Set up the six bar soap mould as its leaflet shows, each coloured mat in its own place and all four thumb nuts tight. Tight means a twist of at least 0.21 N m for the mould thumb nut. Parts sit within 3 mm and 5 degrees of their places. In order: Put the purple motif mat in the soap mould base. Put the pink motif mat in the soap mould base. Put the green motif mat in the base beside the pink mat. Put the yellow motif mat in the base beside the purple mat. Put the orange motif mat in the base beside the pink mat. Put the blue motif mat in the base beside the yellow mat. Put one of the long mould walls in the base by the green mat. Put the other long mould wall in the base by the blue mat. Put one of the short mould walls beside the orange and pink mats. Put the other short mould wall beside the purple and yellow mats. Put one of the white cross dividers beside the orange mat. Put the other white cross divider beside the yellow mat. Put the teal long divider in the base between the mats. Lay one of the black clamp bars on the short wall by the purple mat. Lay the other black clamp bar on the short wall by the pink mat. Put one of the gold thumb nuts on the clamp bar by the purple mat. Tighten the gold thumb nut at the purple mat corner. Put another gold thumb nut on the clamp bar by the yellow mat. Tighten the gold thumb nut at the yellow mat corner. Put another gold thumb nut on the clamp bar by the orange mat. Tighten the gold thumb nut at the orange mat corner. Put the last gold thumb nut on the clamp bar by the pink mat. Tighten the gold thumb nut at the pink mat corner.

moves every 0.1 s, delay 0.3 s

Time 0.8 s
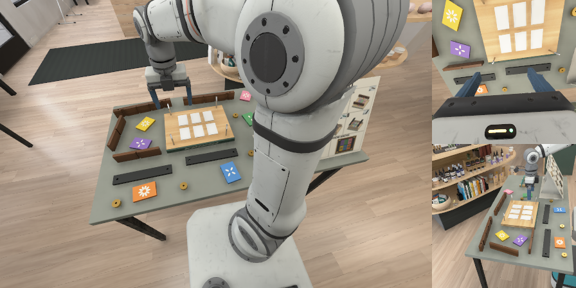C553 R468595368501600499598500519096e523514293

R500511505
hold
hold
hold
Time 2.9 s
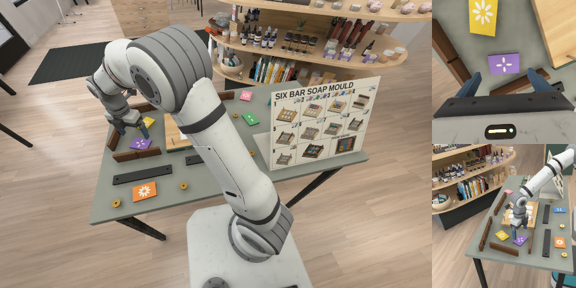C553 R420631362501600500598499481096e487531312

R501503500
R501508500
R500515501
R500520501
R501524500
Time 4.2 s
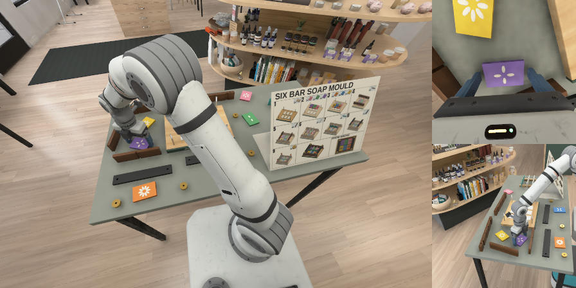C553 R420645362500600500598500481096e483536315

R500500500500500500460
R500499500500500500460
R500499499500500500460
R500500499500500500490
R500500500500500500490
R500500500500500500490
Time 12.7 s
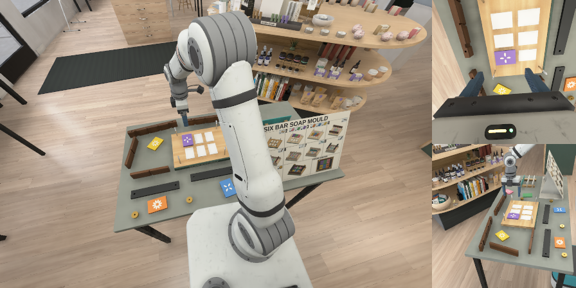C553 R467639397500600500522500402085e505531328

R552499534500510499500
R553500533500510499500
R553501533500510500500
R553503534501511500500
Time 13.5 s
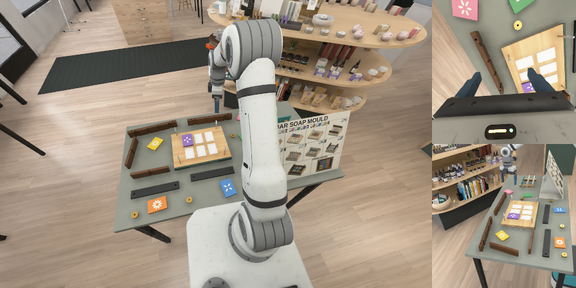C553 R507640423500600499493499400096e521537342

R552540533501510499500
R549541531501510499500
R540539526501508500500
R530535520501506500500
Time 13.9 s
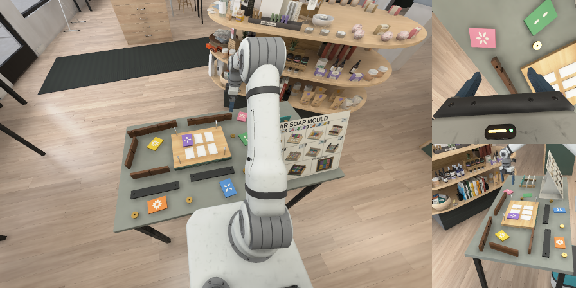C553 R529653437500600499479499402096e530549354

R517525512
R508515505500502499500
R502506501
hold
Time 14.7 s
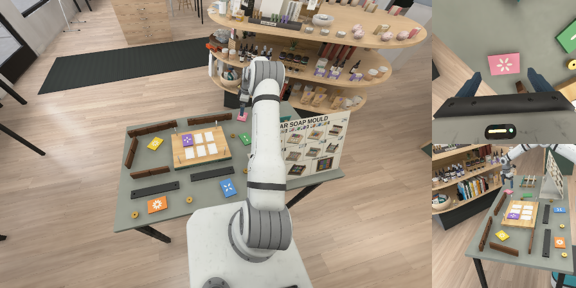C553 R545671448501600499468499405096e540568367

R500515499
R501521499500499500500
R501524499500499500500
R500523499500499500500
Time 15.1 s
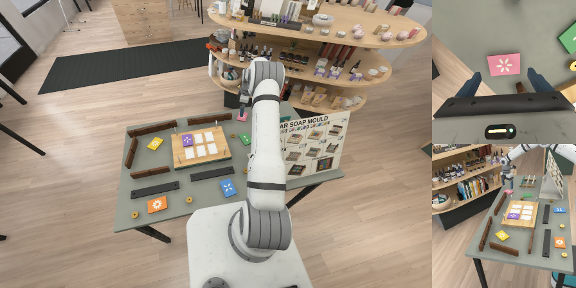C553 R545673448500600500469500405096e540569367

R500517499
R500511500
R500505500
R500502500
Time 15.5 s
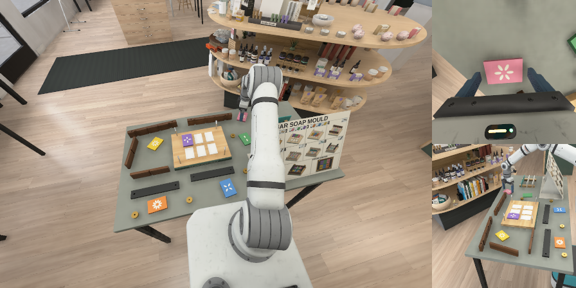C553 R545683448500600499470499405096e540573369

hold
R500500500500500500460
R500499500500500500460
R500499500500500500460
R500499500500500500460
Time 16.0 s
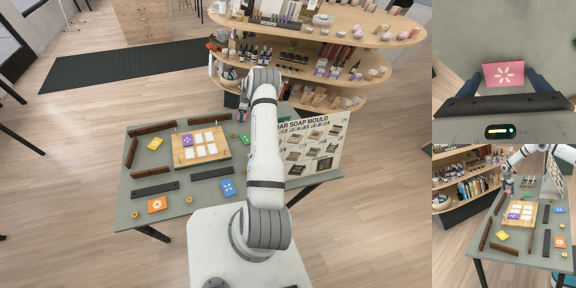C553 R545685448500600499470499405096e540575370

R500500500500500500460
R500500500500500500490
R500500500500500500490
R500500499500500500490
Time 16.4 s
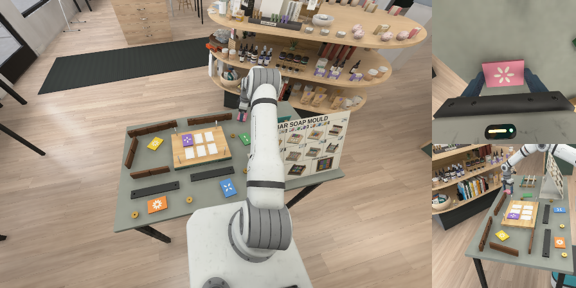C553 R545685448500600499470499405081e540575370

hold
hold
R500500500
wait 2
R500493500
R500484500
R500471500
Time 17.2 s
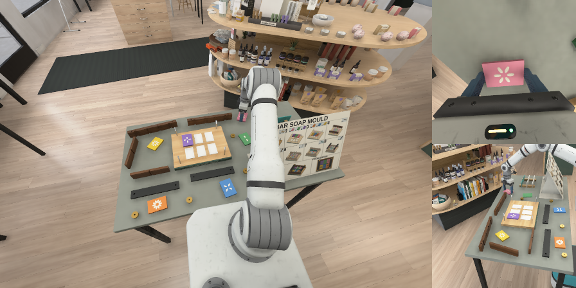C553 R545685448500600499470500405080e540575370

R499462498
R493457493500498500500
R484457486500495500500
R472461476500491500500
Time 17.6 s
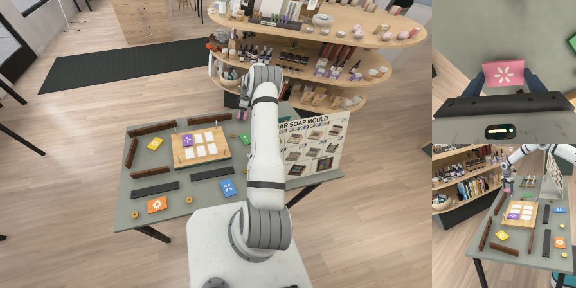C553 R545679448500600500470500405080e540572368

R462468467499489500500
R455480460499487500500
R452491458499486500500
R451498457500485500500
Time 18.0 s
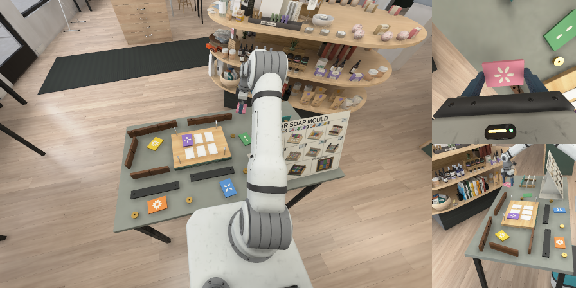C553 R539662442500600500476500403080e537558361

R451500458500485501500
R451500457499485501500
R452500458499486500500
R456503462500487500500
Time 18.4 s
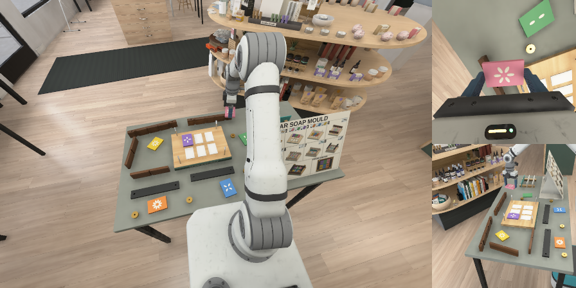C553 R520657425501600500496500400080e527544350

R463507467500489500500
R475517477499492501500
R485528487499495501500
R493535495
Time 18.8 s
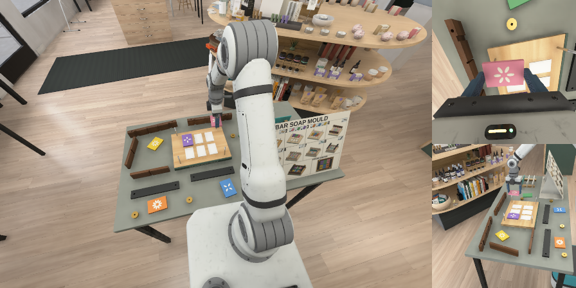C553 R501657408501600500516500401080e518537341

R497534498
R500525499
R501516500
R501507500
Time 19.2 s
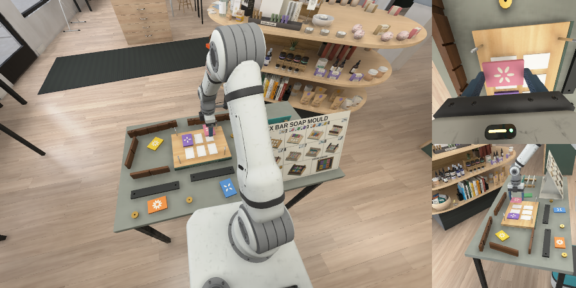C553 R493667401500600499524499403080e513540342

hold
hold
hold
hold
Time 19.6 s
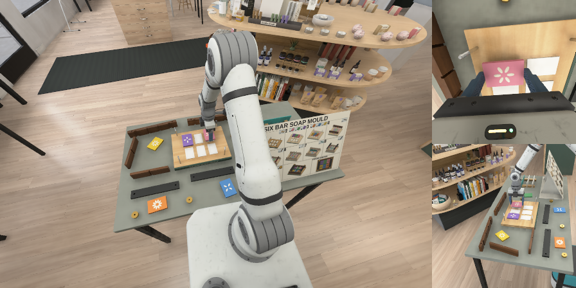C553 R493675401500600499524499403080e512544346

R500504501
R500508501
R500511500
R500509500
R500506499
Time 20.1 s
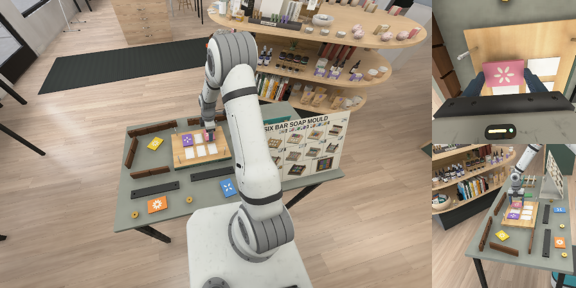C553 R493676401500600499524499403080e512544347

hold
hold
R500501500500500500514
R500501500500500500505
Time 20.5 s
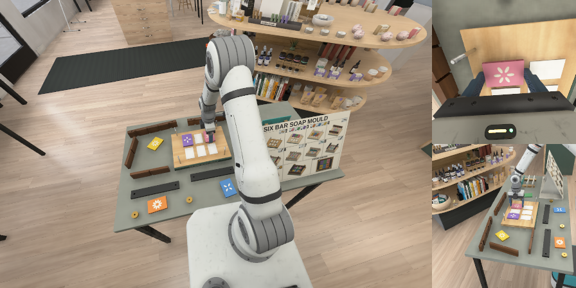C553 R493679401500600500524500403080e511546348

hold
hold
hold
hold
R500493500
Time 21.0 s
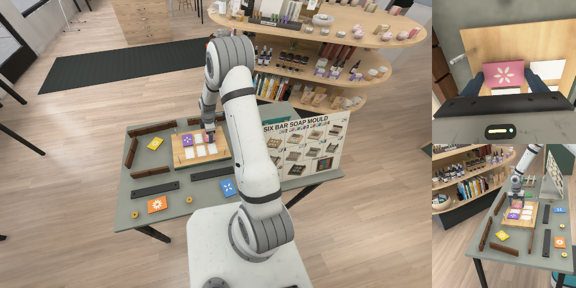C553 R493679401500600499524499403085e511546349

R500486500500500500511
R501478502
R504475506500499500500
R511479516500496500500
R519488524500493500500
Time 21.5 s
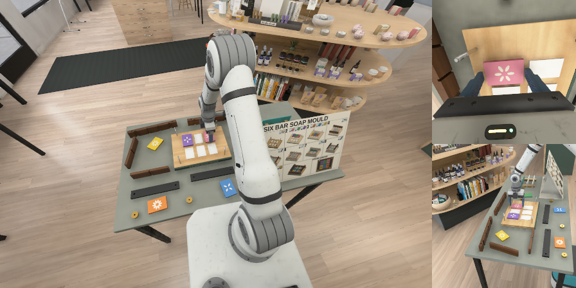C553 R493677402500600500524500403085e511545347

R529496533500490500500
R537500538500488500500
R543501537500487500500
R544500532500487499500
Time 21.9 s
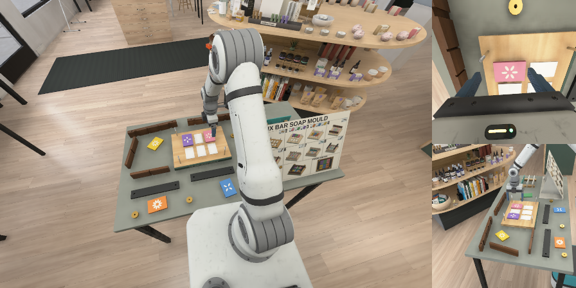C553 R497669408500600500529500404096e515542346

R538499524500490499500
R529500516500493500500
R517501509501496500500
R508503503
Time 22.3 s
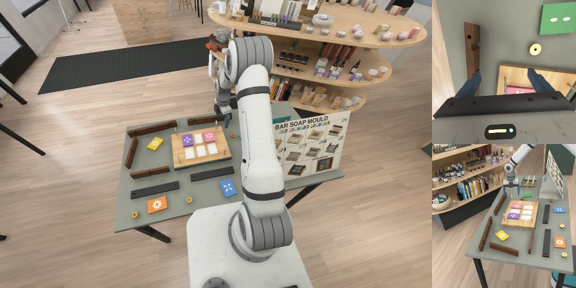C553 R514669422500600499546499411096e523548353

hold
hold
R500499500500499500500
hold
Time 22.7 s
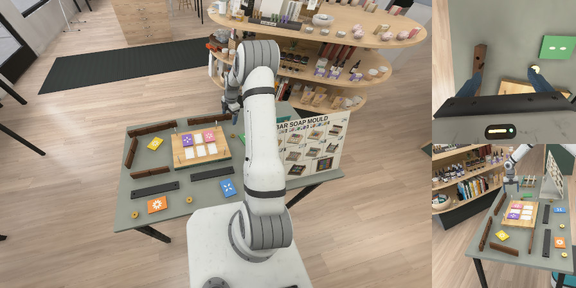C553 R522669427500600499552500414096e528551356

R500500500500500500500
R500500500 B499500499
B492500494
B479500485
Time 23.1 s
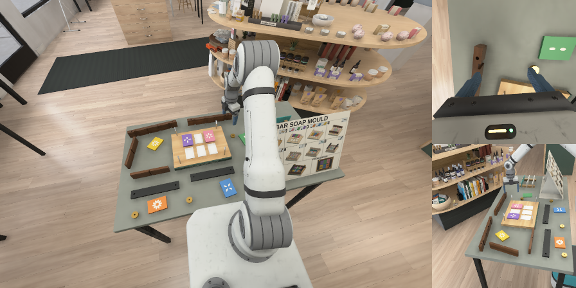C553 R522670427500600500553500415096e528551356

B466501474
R502497497 B457501464
B454500460
B457500458
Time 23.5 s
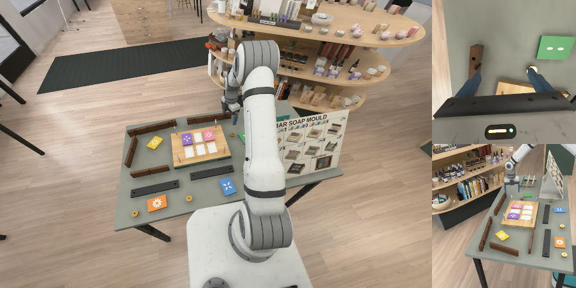C553 R522670426500600499552499415096e528551355

B467499461
B482499469
hold
hold
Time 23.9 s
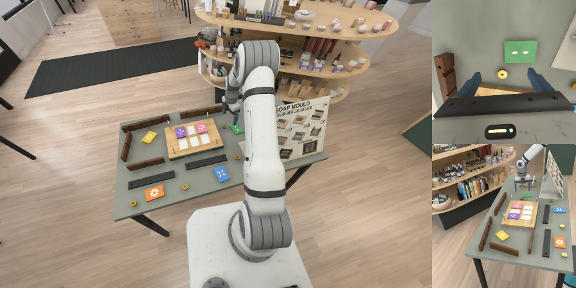C553 R522669427500600500552500415096e528551356

R498500500
hold
hold
hold
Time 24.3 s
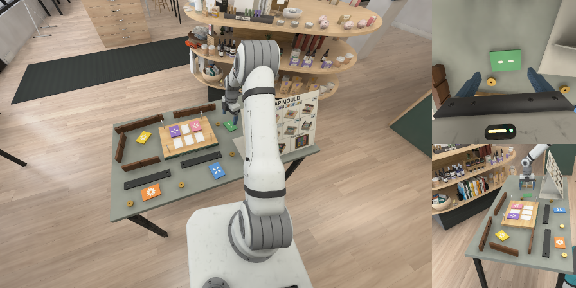C553 R522670427500600499552500415096e528551355

hold
R501503499 B500500500
R503509500
R504517500
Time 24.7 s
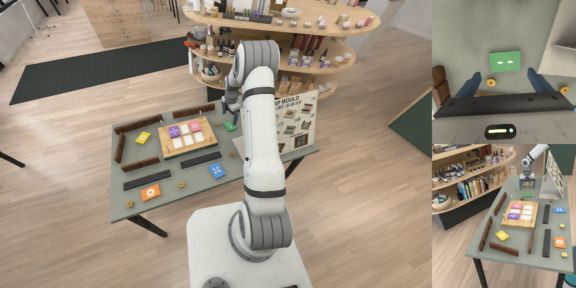C553 R522670427500600499552500415096e528551356

R505523500500501500500
R503527499
R502526500
R501520500
